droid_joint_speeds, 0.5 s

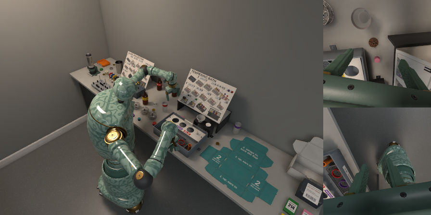R joints 110 60 -78 126 -121 129 -110, 399 -250 1032, 0 1 -100, -75 -66 0, 38. L joints 109 70 -87 114 130 -117 21, 467 353 988, 10 3 -99, 87 47 11, 94. Torso joints 254. Base. Camera 342 -961 2008, 2 76 -65, 100 -2 0

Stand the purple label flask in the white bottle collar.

[0.00, 0.00, 0.00, 0.00, 0.00, 0.00, 0.00, 0.66, 0.01, 0.38, 0.03, -0.24, -0.17, 0.07, 0.50, 0.14, 0.000, 0.000, 0.000, 0.000]
